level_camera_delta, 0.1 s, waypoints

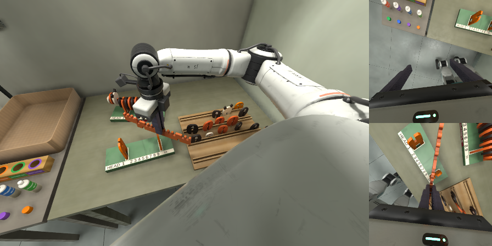R -91 408 319, 0 100 0, 38 0 92, 7. L -399 244 -21, 0 100 0, 79 0 61, 128. Base. Head -38 49. Camera 588, 0 76 65, 100 0 0

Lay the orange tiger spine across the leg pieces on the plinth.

R477495502500472501493 L500500501 B500500500 E503500
